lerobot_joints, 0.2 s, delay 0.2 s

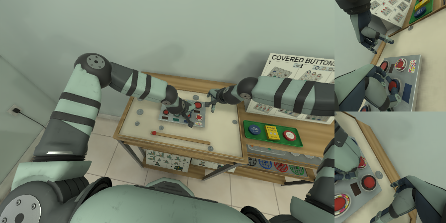R joints 112 32 52 102 39 17 -38, 563 -136 74, 0 -1 -100, 97 24 0, 58, tips 13 -10 103, 13 86 105, 5 36 62, -8 34 56. L joints 103 11 57 102 35 23 -38, 494 -33 32, 0 -1 -100, -84 55 -1, 9, tips 15 -23 91, 15 -53 92, 5 -37 55, -8 -35 50. Torso joints 754. Base. Head 10 57. Camera 124 11 623, 53 9 -84, 17 -98 0
{"right_j1.pos": 111.6, "right_j2.pos": 31.7, "right_j3.pos": 52.1, "right_j4.pos": 101.9, "right_j5.pos": 38.8, "right_j6.pos": 17.5, "right_j7.pos": -37.9, "right_grip.pos": 73, "right_thumb_x.pos": 12.5, "right_thumb_y.pos": -10.1, "right_thumb_z.pos": 103.4, "right_index_x.pos": 12.8, "right_index_y.pos": 85.5, "right_index_z.pos": 104.9, "right_middle_x.pos": 5.2, "right_middle_y.pos": 36.4, "right_middle_z.pos": 61.9, "right_ring_x.pos": -8.2, "right_ring_y.pos": 33.6, "right_ring_z.pos": 55.5, "left_j1.pos": 103.3, "left_j2.pos": 11.5, "left_j3.pos": 57.2, "left_j4.pos": 101.8, "left_j5.pos": 35.4, "left_j6.pos": 23.3, "left_j7.pos": -37.8, "left_grip.pos": 11, "left_thumb_x.pos": 14.8, "left_thumb_y.pos": -23.3, "left_thumb_z.pos": 91.0, "left_index_x.pos": 14.7, "left_index_y.pos": -52.6, "left_index_z.pos": 91.8, "left_middle_x.pos": 5.2, "left_middle_y.pos": -37.0, "left_middle_z.pos": 55.4, "left_ring_x.pos": -8.3, "left_ring_y.pos": -34.9, "left_ring_z.pos": 49.8, "t1.pos": 753.6, "forward.pos": 0.0, "left.pos": 0.0, "turn_left.pos": 0.0, "pan.pos": 10.0, "tilt.pos": 57.0}

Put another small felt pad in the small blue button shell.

{"right_j1.pos": 111.6, "right_j2.pos": 31.6, "right_j3.pos": 52.1, "right_j4.pos": 101.8, "right_j5.pos": 38.8, "right_j6.pos": 17.4, "right_j7.pos": -38.0, "right_grip.pos": 73, "right_thumb_x.pos": 12.9, "right_thumb_y.pos": -9.8, "right_thumb_z.pos": 103.4, "right_index_x.pos": 12.4, "right_index_y.pos": 88.2, "right_index_z.pos": 104.3, "right_middle_x.pos": 5.2, "right_middle_y.pos": 36.6, "right_middle_z.pos": 61.2, "right_ring_x.pos": -8.2, "right_ring_y.pos": 33.7, "right_ring_z.pos": 54.8, "left_j1.pos": 103.1, "left_j2.pos": 11.3, "left_j3.pos": 57.1, "left_j4.pos": 101.5, "left_j5.pos": 35.3, "left_j6.pos": 23.4, "left_j7.pos": -37.9, "left_grip.pos": 12, "left_thumb_x.pos": 14.8, "left_thumb_y.pos": -22.3, "left_thumb_z.pos": 91.0, "left_index_x.pos": 14.7, "left_index_y.pos": -53.6, "left_index_z.pos": 91.7, "left_middle_x.pos": 5.2, "left_middle_y.pos": -36.9, "left_middle_z.pos": 55.8, "left_ring_x.pos": -8.2, "left_ring_y.pos": -34.9, "left_ring_z.pos": 49.7, "t1.pos": 753.4, "forward.pos": -0.2, "left.pos": 0.1, "turn_left.pos": 0.0, "pan.pos": 10.0, "tilt.pos": 57.0}
